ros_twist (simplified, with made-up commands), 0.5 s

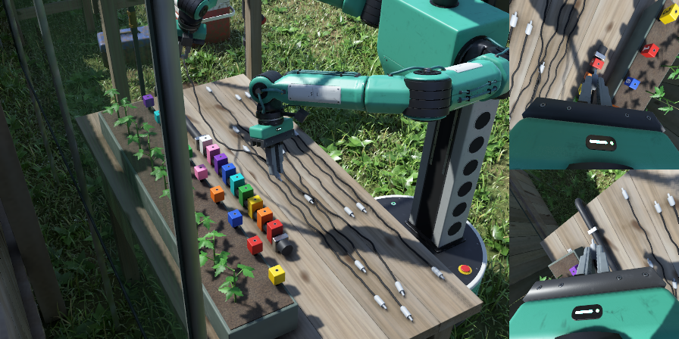R 681 -462 236, 8 -38 -92, -91 35 -22, 11. L 691 163 198, 7 34 -94, 95 27 17, 11. Base. Camera 1281 1195 1123, -36 -70 -61, -88 47 -1

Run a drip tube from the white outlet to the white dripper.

right_twist: {linear: {x: 0.087, y: 0.122, z: 0.099}, angular: {x: 0.50, y: -0.37, z: -0.36}}
right_gripper: {position: 0.000}
left_twist: {linear: {x: 0.134, y: -0.148, z: 0.135}, angular: {x: -0.53, y: -0.27, z: 0.28}}
left_gripper: {position: 0.000}
cmd_vel: {linear: {x: 0.000, y: 0.000}, angular: {z: 0.000}}
